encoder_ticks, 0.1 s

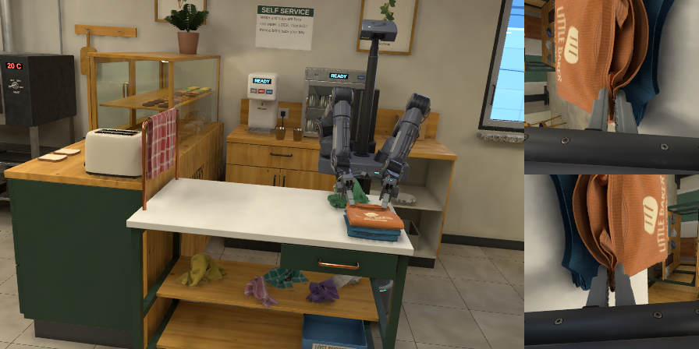R joints -19 63 -23 96 -14 -30 -74, 657 -89 843, 79 23 -57, 59 2 81, 7. L joints -15 64 -6 95 14 -30 -106, 653 44 842, 80 -19 -57, -59 -2 -81, 7. Torso joints 524. Base. Camera 2508 -268 1452, -96 -10 -27, -12 99 6
1827,2767,1791,3139,1889,1709,1206,7,1883,2771,1978,3125,2207,1702,847,7,524,0,0,2048

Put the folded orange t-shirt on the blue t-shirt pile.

1827,2765,1792,3135,1888,1715,1208,22,1882,2769,1976,3121,2209,1710,846,22,524,0,0,2048
